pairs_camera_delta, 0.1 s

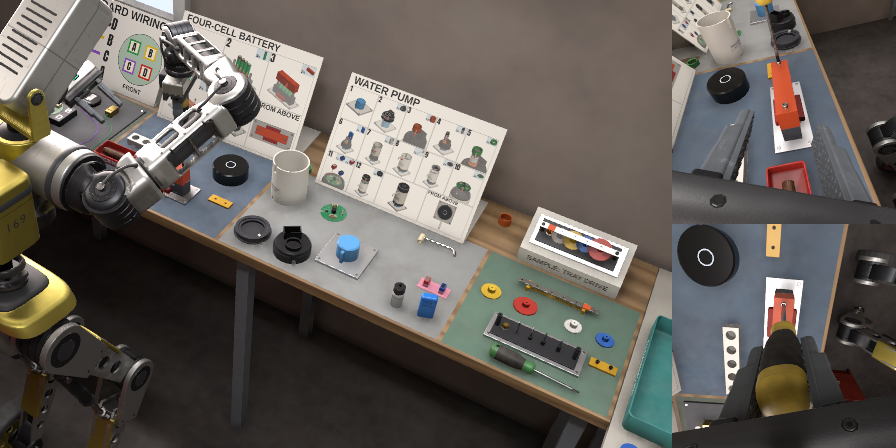R -361 -252 1933, -10 74 67, -17 65 -74, 29. L -559 -280 2042, 74 67 1, -63 71 -32, 50. Base. Camera 1381, 11 -74 -67

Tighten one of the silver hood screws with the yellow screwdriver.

R: position x=+1 y=-4 z=-4 rotation rx=+0.2 ry=-1.1 rz=-1.0 grip=-29 | L: position x=+0 y=+0 z=+0 | base forward=+0 left=+0 turn_left=+0.0
